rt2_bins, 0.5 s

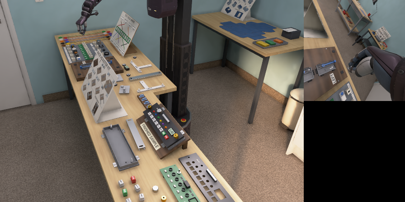R 519 -317 1037, 2 0 -100, 95 30 2, 1, tips 13 32 104, 21 43 105, 6 48 106, -8 34 48, -17 32 45. Base. Camera 1303 1505 1707, -51 -66 -55, -79 62 0

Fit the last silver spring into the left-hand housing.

0 131 167 32 130 124 200 255 128 128 128 128 128 128 128 128 128 128 128 128 128 128 128 128 128 128
